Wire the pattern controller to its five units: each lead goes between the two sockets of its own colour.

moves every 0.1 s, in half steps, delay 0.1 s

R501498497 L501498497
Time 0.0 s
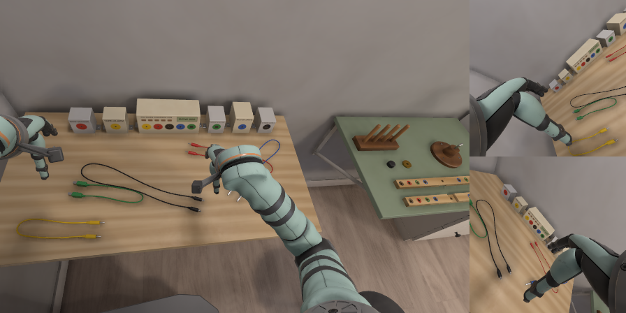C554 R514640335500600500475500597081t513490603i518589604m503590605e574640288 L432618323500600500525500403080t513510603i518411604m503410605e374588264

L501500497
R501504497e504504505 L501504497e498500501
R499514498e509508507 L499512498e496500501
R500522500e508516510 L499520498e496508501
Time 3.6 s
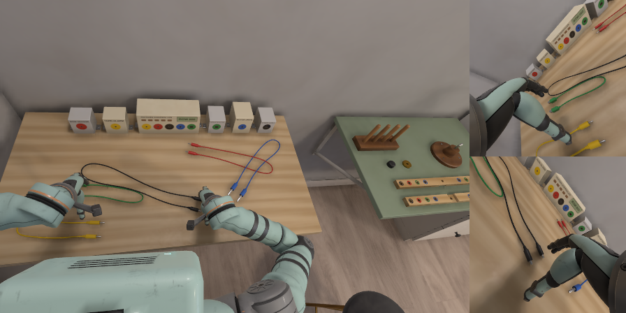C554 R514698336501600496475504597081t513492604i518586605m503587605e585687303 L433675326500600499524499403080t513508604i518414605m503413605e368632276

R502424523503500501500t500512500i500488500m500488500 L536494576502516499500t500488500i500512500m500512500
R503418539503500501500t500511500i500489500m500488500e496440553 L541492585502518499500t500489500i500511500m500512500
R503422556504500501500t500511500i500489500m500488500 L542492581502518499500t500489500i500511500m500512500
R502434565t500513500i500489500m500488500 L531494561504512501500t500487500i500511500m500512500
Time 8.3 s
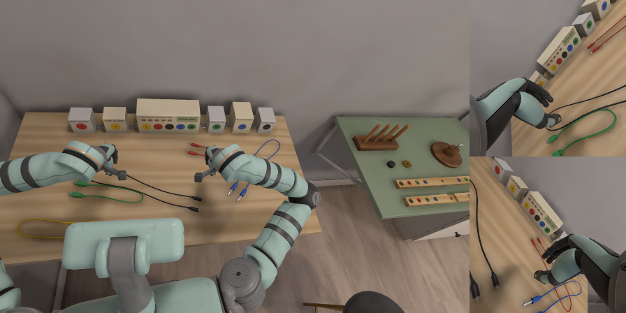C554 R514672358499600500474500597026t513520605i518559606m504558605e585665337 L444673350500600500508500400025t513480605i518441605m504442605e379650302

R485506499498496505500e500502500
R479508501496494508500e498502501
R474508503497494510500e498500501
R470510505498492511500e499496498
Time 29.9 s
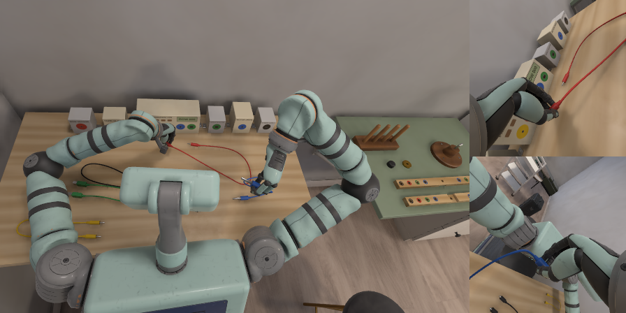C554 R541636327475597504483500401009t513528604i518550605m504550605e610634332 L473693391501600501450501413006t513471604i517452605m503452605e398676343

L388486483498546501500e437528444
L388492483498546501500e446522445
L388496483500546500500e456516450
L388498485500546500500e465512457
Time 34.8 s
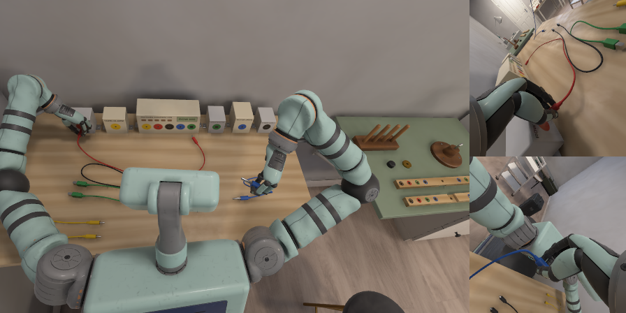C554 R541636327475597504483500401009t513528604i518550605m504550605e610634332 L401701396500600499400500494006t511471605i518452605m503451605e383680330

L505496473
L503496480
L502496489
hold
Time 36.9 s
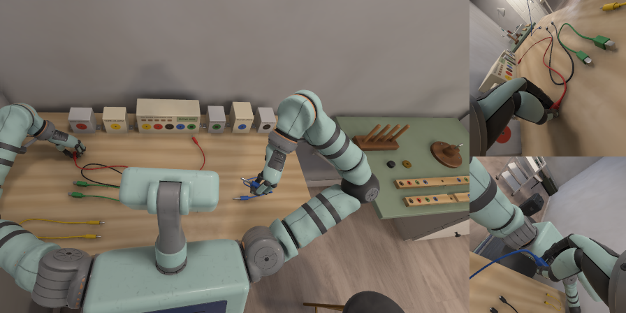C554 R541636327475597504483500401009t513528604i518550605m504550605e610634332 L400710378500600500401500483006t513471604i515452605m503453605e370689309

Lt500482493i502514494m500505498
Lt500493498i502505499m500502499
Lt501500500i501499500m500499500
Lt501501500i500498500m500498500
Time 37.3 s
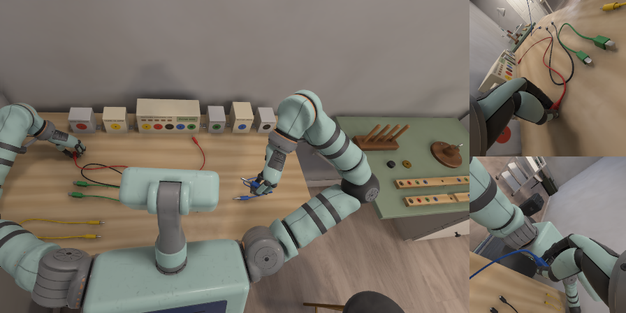C554 R541636327475597504483500401009t513528604i518550605m504550605e610634332 L400710378500600499401500483007t513472605i514452605m503453605e370689309

Lt501501500i500498500m500498500
Lt500502499i500498500m500497500
Lt500505499i500495500m500494500
Lt500508499i501492500m500491500
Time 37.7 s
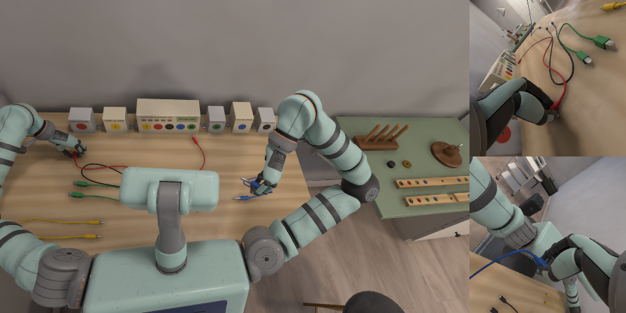C554 R541636327475597504483500401009t513528604i518550605m504550605e610634332 L400710378500600499401500483011t513474605i515449605m503451605e370689309

Lt500506500i502493500
Lt499503500
L501494497i502499500
L501486497
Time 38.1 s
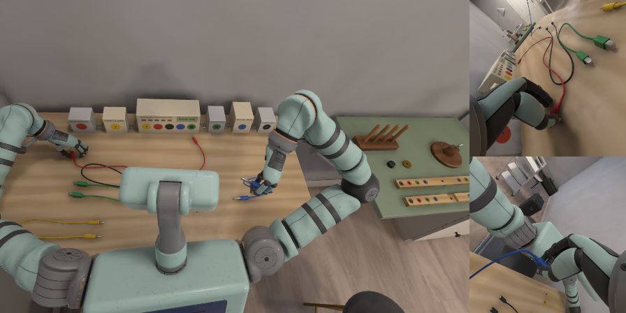C554 R541636327475597504483500401009t513528604i518550605m504550605e610634332 L400710378500600499401500483026t513480604i516442605m503442605e370689309

L501474497
L501454497500502500500
L501440497500506500500
L501440497502510499500
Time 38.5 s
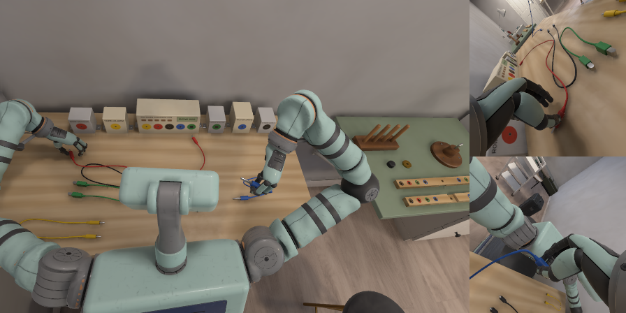C554 R541636327475597504483500401009t513528604i518550605m504550605e610634332 L400704378500600499401500484026t512481604i517441605m503442605e370685310

L499446498502512499500
L499462498500510500500
L501476497500506500500
L501488497500504500500
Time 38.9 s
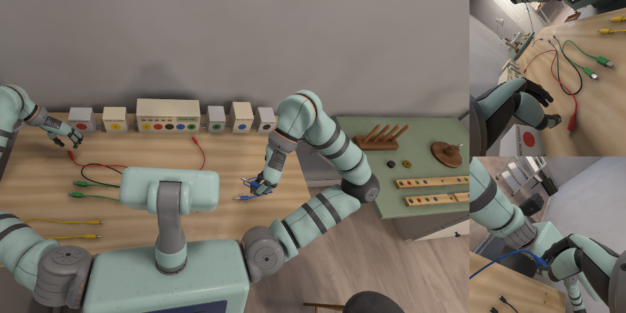C554 R541636327475597504483500401009t513528604i518550605m504550605e610634332 L400693378500600500400500491026t512481604i517441605m503442605e371678313

hold
L501496497
hold
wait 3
L502490489500492500500
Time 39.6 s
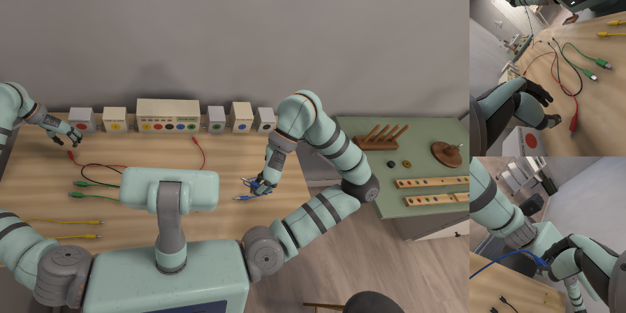C554 R541636327475597504483500401009t513528604i518550605m504550605e610634332 L400692378500600500400500493026t512481604i517441605m503442605e371677313

L505480477500484500500
L507468466500472500500
L510462456500462500500
L508458450500456500500
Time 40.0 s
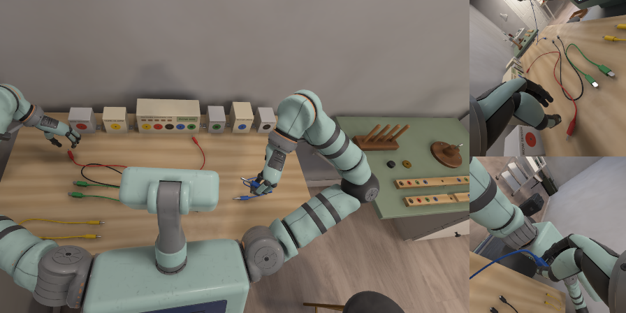C554 R541636327475597504483500401009t513528604i518550605m504550605e610634332 L401688374500600500402500481026t512481604i517441605m503442605e368675307

L508458450499454498500e482470432
L499498498500500500500
hold
L499498498
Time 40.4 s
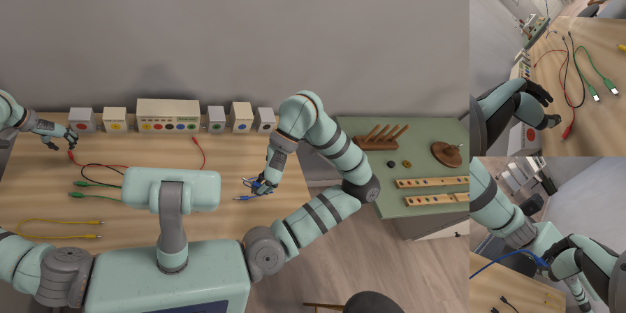C554 R541636327475597504483500401009t513528604i518550605m504550605e610634332 L402684369499600500406499466026t512480604i517441605m503442605e365672300

hold
hold
hold
B500494499
B500482499
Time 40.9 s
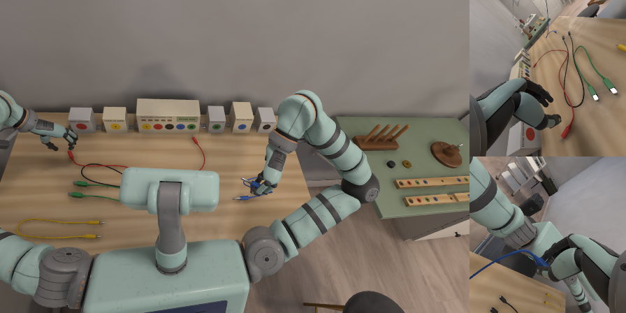C554 R541636327475597504483500401009t513528604i518550605m504550605e610634332 L402685369500600500406500466026t512480604i517441605m503442605e365672300

B500474500
B500475501
B500486500
hold
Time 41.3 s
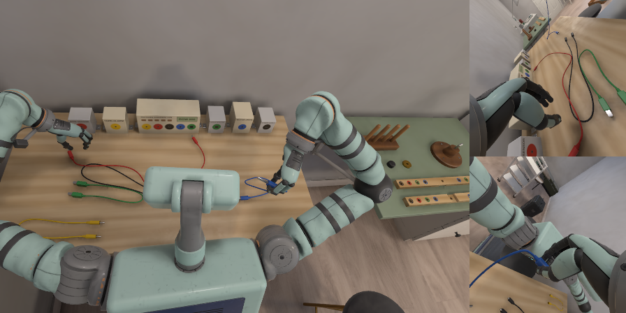C554 R553636329474597504483500402009t513528604i518550605m504550605e619634333 L413684371499600500406499466026t512480604i517441605m503442605e374672302

hold
hold
hold
hold
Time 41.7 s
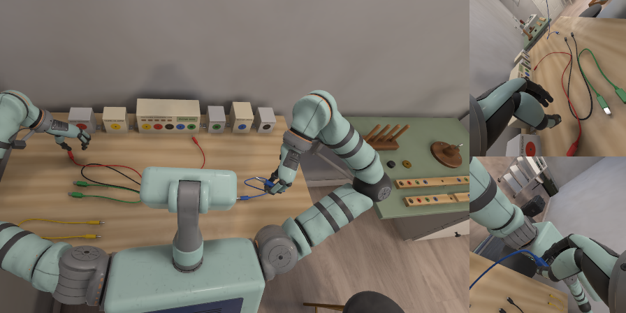C554 R550636329476597504483500401009t513528604i518550605m504550605e619634334 L411685371500600500406500466026t512480604i517441605m503442605e375672302

hold
hold
hold
hold
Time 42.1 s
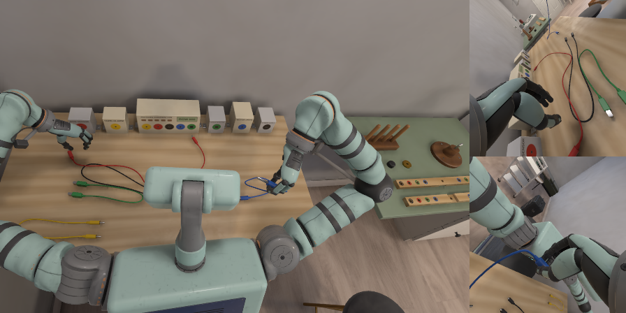C554 R551636329475597504483500402009t513528604i518550605m504550605e620634334 L412685371500600500406499466026t512480604i517441605m503442605e375672302

L491502503500496500500
L476508511500490500500
L462516518500480500500
L452522521500474500500
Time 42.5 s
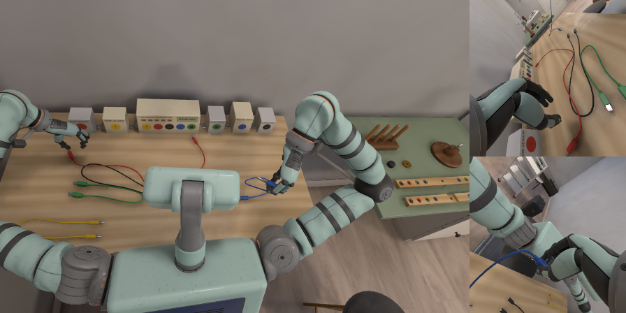C554 R551636329475597504483500402009t513528604i518550605m504550605e620634334 L408686373500600500408500461026t512480604i517441605m503442605e375673301

L452522520502474499500
L457518517502476499500
L469512513501484502500
L480506509501490502500
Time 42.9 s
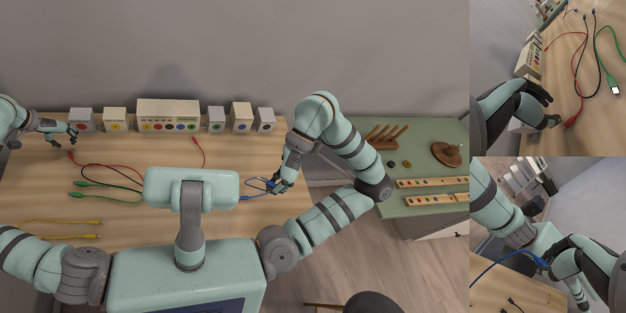C554 R551636329475597504483500402009t513528604i518550605m504550605e620634334 L398691378501600500417501444026t512480604i517441605m503442605e375675300

L491500503
hold
hold
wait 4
L502510499
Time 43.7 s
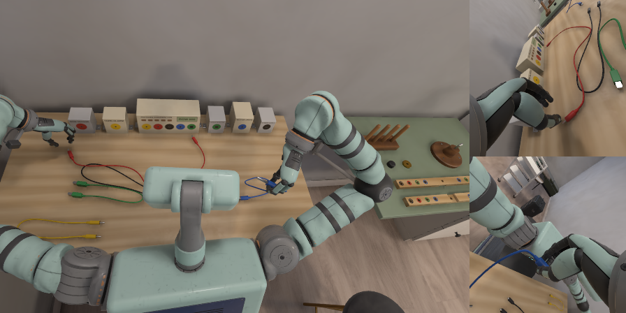C554 R551636329475597504483500402009t513528604i518550605m504550605e620634334 L396692379500600500419500442026t512480604i517441605m503442605e375675300

L504526499
L504538499
L503546497
L503546497
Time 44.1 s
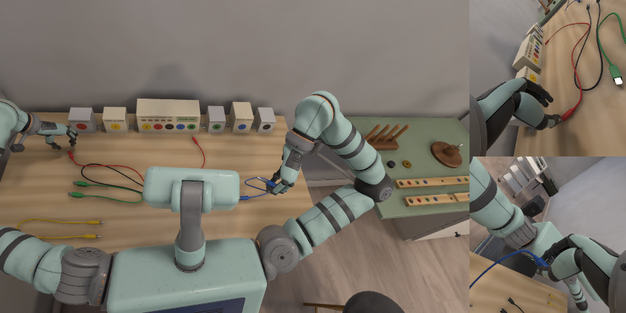C554 R551636329475597504483500402009t513528604i518550605m504550605e620634334 L396698379500600500419500442026t512480604i517441605m503442605e375678299

L501540497
L501532497
L502524499
L502512499
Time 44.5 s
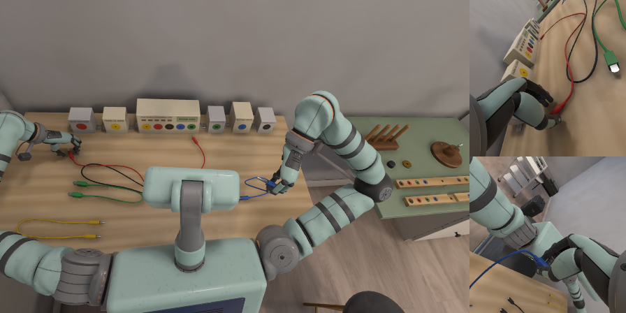C554 R551636329475597504483500402009t513528604i518550605m504550605e620634334 L396708379500600500419500442026t512480604i517441605m503442605e375683297

L501504497
L501500497
hold
hold
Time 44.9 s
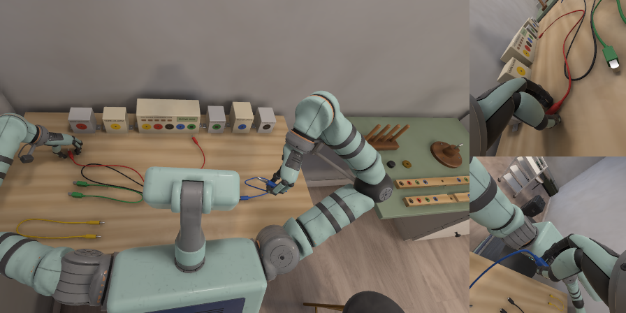C554 R551636329475597504483500402009t513528604i518550605m504550605e620634334 L396710379500600500419500442026t512481604i517442605m503442605e375684297

L501500497t501495500i500504500m501504500
hold
L501498496i500505500m500504500
Lt500496500i500505500m500504500
Li500505500m500504500
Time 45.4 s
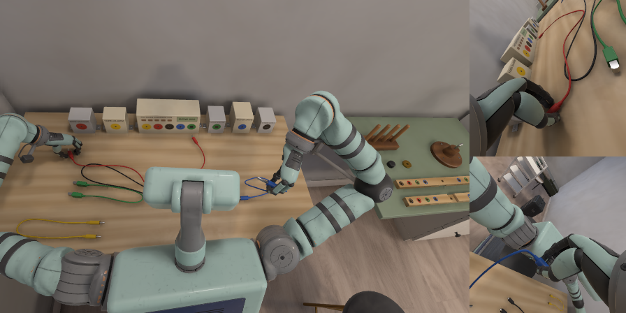C554 R551636329475597504483500402009t513528604i518550605m504550605e620634334 L396710379500600500419500442019t513477604i517444605m504445605e375684297

Lt500497501i500506500m500504501
Lt500497500i500506499m500504500
L499500498t500496500i500507499m500505500
Lt500495500i500506500m500505500
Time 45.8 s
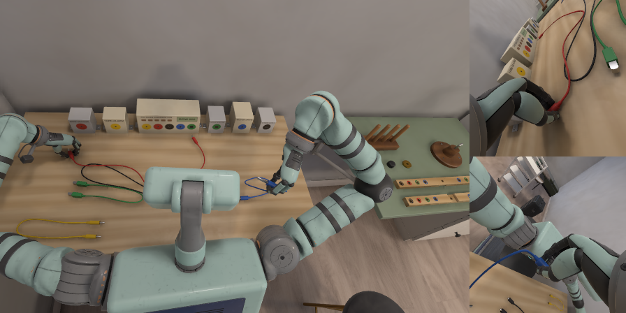C554 R551636329475597504483500402009t513528604i518550605m504550605e619634334 L396710379500600500419500442011t513474605i517450606m504450605e375684297

Lt500496499i500502500m500501500
Lt501487496i500507497m500503498
Lt502478491i499512494m500506496
Lt503476489i499514493m500507496
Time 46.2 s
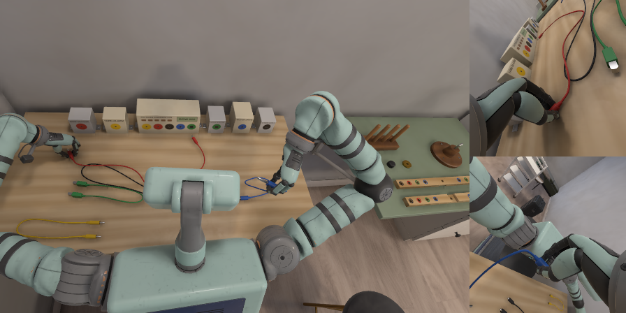C554 R551636329475597504483500402009t513528604i518550605m504550605e619634334 L396710379500600500419500442008t513473605i518452606m503452606e375684297

Lt502475489i499515493m500508496
L501498497t502476490i500516493
L501490497
L502478499
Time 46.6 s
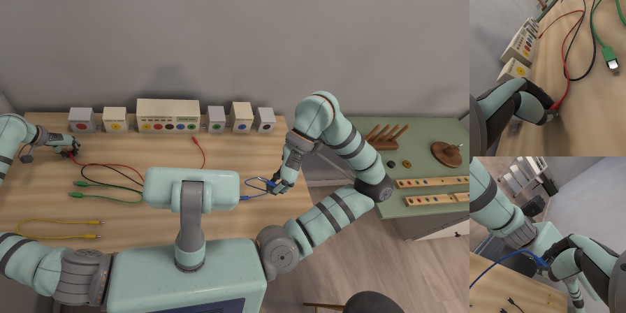C554 R551636329475597504483500402009t513528604i518550605m504550605e619634334 L396710379500600500419500442006t513471604i517452605m503452605e375684297

L502456499500504500500
L506438498500508500500i495512494
L512430498500518500500
L515430499500528500500t504475489
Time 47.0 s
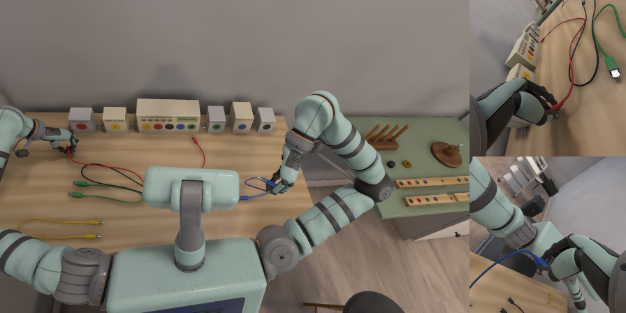C554 R551636329475597504483500402009t513528604i518550605m504550605e619634334 L397702379500600500417500444006t512472605i520454605m503452605e375680299

L516450503500534500500
L517472507500536500500
L517494513500536500500i502516494
L516512520500536500500
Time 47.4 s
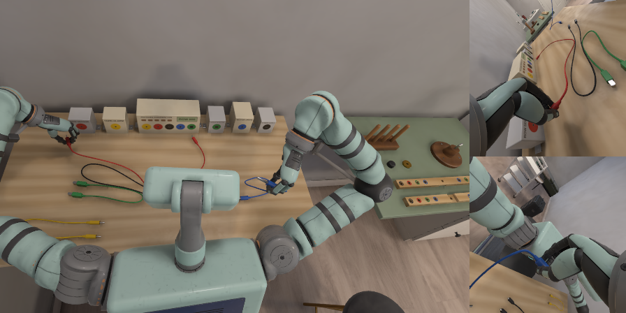C554 R551636329475597504483500402009t513528604i518550605m504550605e619634334 L400691380500600500406500466006t514471604i515452605m502453605e378675308

L512530528500528500500t501477490i500517493
L507540531500516500500
L501534525501508502500
L499520515
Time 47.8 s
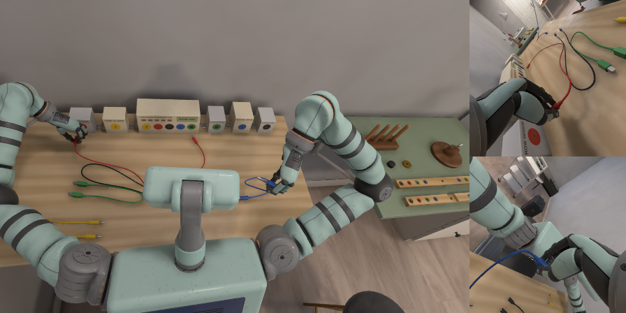C554 R551636329475597504483500402009t513528604i518550605m504550605e619634334 L402697386501600499401501487006t513471604i517452605m502452605e383679318

L500508506
hold
hold
hold
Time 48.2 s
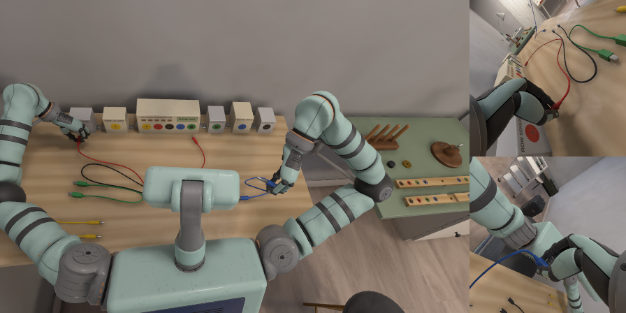C554 R551636329475597504483500402009t513528604i518550605m504550605e620634334 L402700389500600500401500488006t513471604i516452605m502452605e384680321

hold
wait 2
L499496504
L498496513
L497498520499498498500
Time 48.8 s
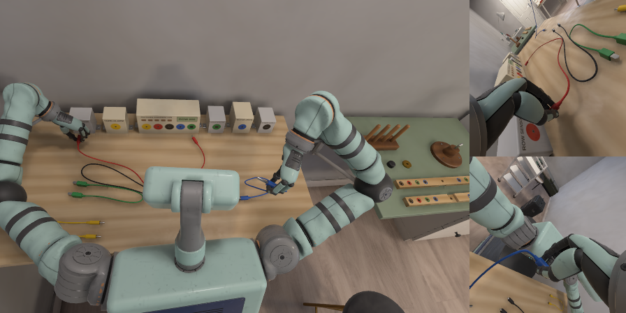C554 R551636329475597504483500402009t513528604i518550605m504550605e620634334 L402700390500600500401500488006t513471604i516452605m502452605e385680321

L495498521
L498498518
L498496513
L499494509t501477490
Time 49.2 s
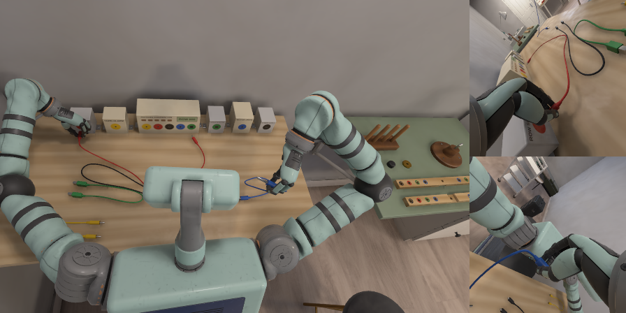C554 R551636329475597504483500402009t513528604i518550605m504550605e620634334 L401701395501600499401501487006t513471604i516452605m502452605e388679326

L498496507
L500496506
L499498504
L499498504
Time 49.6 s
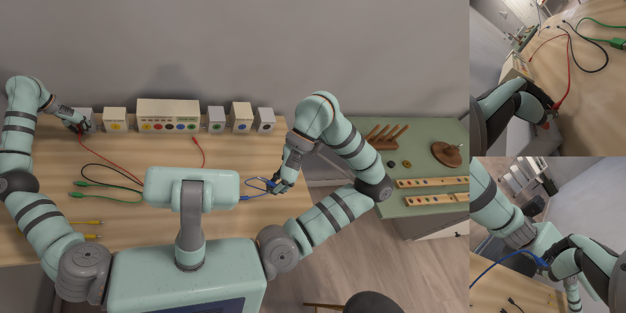C554 R551636329475597504483500402009t513528604i518550605m504550605e620634334 L401701397501600499401501487006t512471604i516452605m502452605e390678329

L501496504501502502500
hold
hold
hold
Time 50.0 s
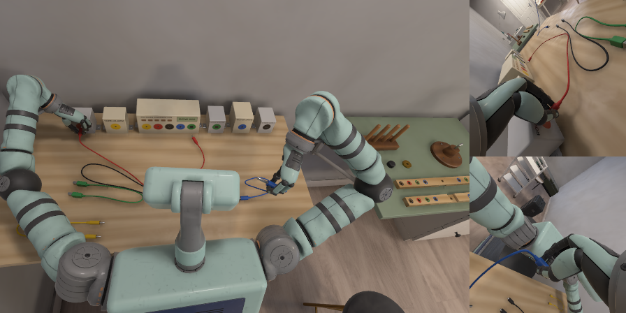C554 R551636329475597504483500402009t513528604i518550605m504550605e620634334 L401701397500600499401500488006t513471604i516452605m502453605e391677330

L499498503500504500500
L499498504500506500500
L499498504500508500500t499477490
L499500504502508499500
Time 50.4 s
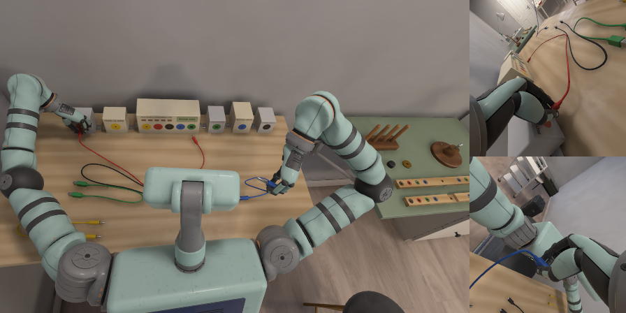C554 R551636328475597504483500402009t513528604i518550605m504550605e619634334 L400701398500600499400500491006t513471604i516452605m502453605e392677331

L499500504502506499500
L501498502500504500500
hold
hold
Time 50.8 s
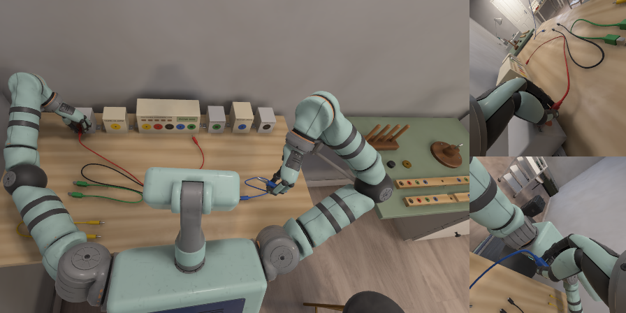C554 R551636328475597504483500401009t513528604i518550605m504550605e619634334 L400701399500600499400500495006t513471604i516452605m502453605e394676333

Lt499482493i501513494m501505498
Lt499494498i500504498m500502499
Lt500501500i499500500m500499500
Lt499501500i499499500m500499500
Lt499502500i499498500m500498500
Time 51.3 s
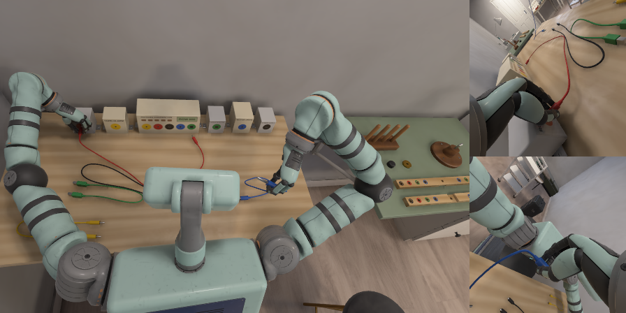C554 R551636329475597504483500402009t513528604i518550605m504550605e619634334 L400701399500600499400500495009t514473604i516451606m502452605e394676334

Lt499502500i500498500m500497500
Lt499505500i500494500m500494500
Li501495500
Lt499502500
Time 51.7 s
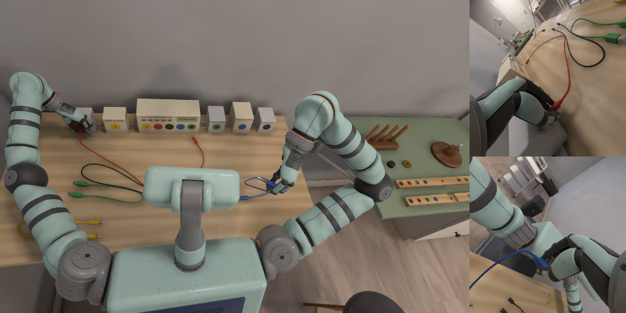C554 R551636329475597504483500402009t513528604i518550605m504550605e620634334 L400701399500600499400500496016t513476605i516447606m503447605e395676334

hold
Li501499500m501499501
L502496493500492500500t500499500i501500500
L502496489500480500500m501499500
L501498485500470500500
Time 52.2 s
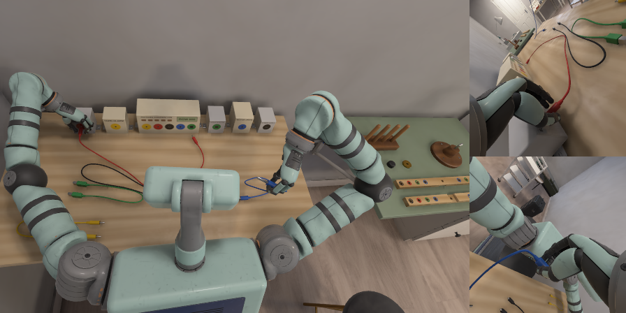C554 R551636329475597504483500402009t513528604i518550605m504550605e620634334 L400701399500600499400500493020t513478605i517444605m503445606e394676333

L502498482502462499500
L502498482502462499500
L501498485502468499500
L501498491500482500500
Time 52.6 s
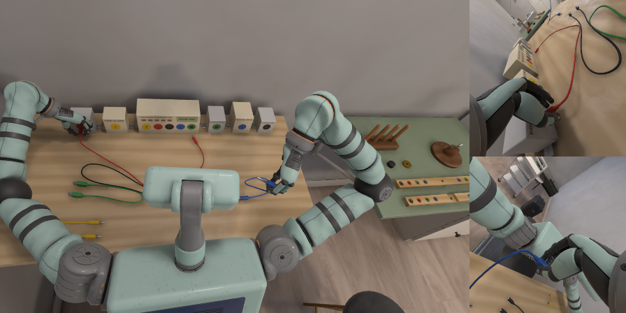C554 R551636329475597504483500402009t513528604i518550605m504550605e620634334 L400701396500600500406500467020t513477605i518445605m504444605e386681323

hold
hold
hold
Lt500497500i500503500m500502500
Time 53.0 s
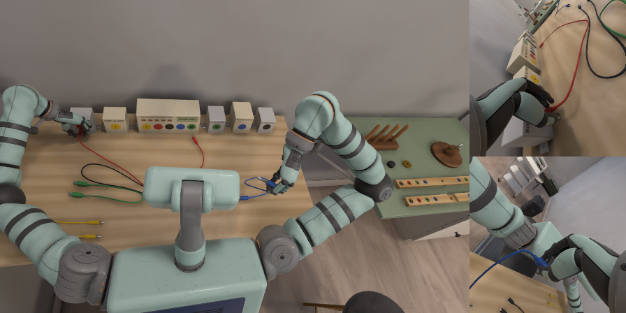C554 R551636329475597504483500402009t513528604i518550605m504550605e620634334 L400701395500600500409500460020t513477605i518445605m504444605e384681320

Lt500495500i500506500m500505500
Lt500495500
Lt500495500i500506500m500505500
Lt500495500i500506500m500499500
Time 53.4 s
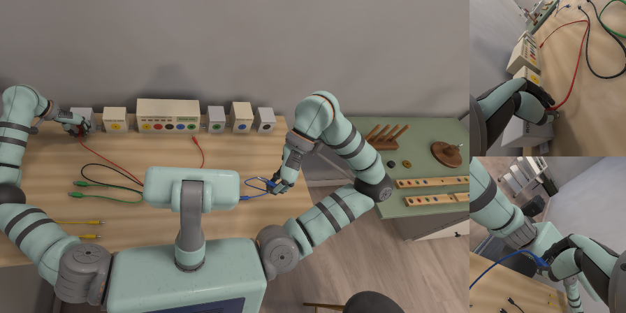C554 R551636329475597504483500402009t513528604i518550605m504550605e620634334 L400701395500600500408500460011t513472605i518450606m504448605e384681320

Lt500495500i500506500
Lt500499500i500506500m500501500
Lt500493497i500505497m500506498
Lt501485494i499510495m500508498
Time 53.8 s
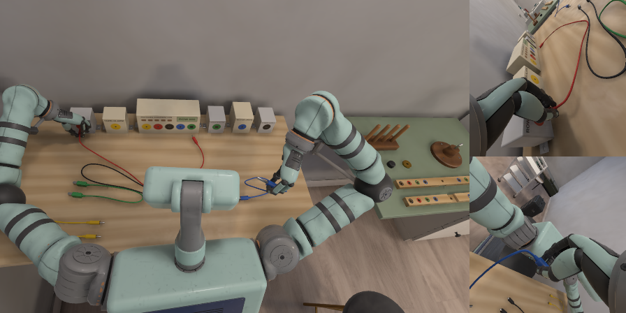C554 R551636329475597504483500402009t513528604i518550605m504550605e620634334 L400701395500600500408500460007t513470605i518455606m504447606e384681320

Lt502478491i499513493m500510496
hold
hold
hold
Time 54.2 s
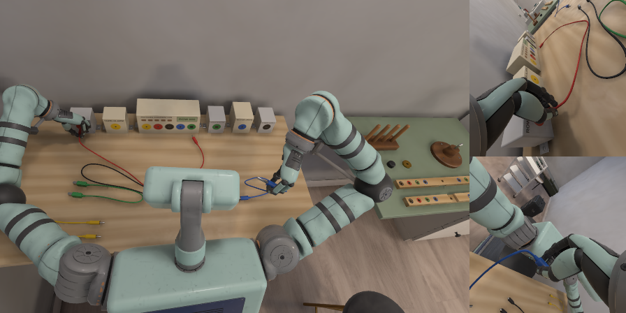C554 R551636329475597504483500402009t513528604i518550605m504550605e620634334 L400701395500600500408500460003t513468604i522457604m503449605e384681320

L499498503i495510496
L498498507
L498496511
L498496518
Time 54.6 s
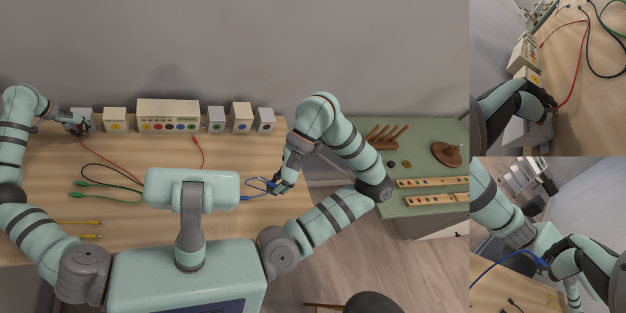C554 R551636328475597505483500401009t513528604i518550605m504550605e619634334 L400701395500600500408500460003t513468604i520457605m503449606e385681321

L497498520502498499500
L495500521t499482493i498509496m500508497
L495500521t497488495i498506497m500506498
L493502522t496493498i498503499m500504499
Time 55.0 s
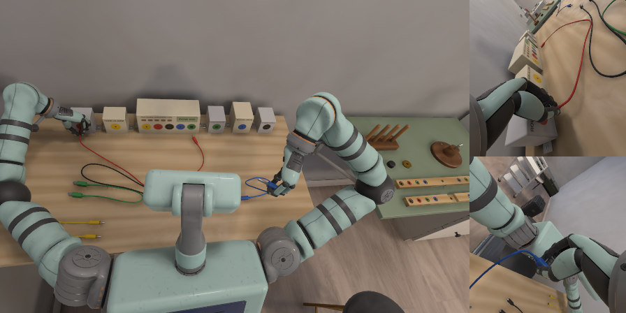C554 R551636328475597505483500401009t513528604i518550605m504550605e619634334 L400701397500600500408500460003t518469605i520457605m504449606e386681323

L494502519
hold
L494506513t496490497
Lt496489496i498505497m500505498
L493504511t497491497i499504498m500504498
L496504501t499497499i499502499m500501499
